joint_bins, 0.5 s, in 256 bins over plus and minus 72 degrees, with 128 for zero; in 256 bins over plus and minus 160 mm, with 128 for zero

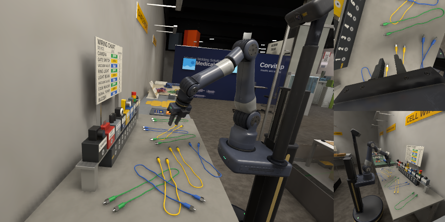R joints -23 23 95 -28 61 94, 473 75 193, 22 -35 -91, -84 -54 1, 30. Torso joints 530. Base. Camera 529 899 474, -2 -97 -26, -100 0 9

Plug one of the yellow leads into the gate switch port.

114 169 100 129 145 190 69 128 128 128 128
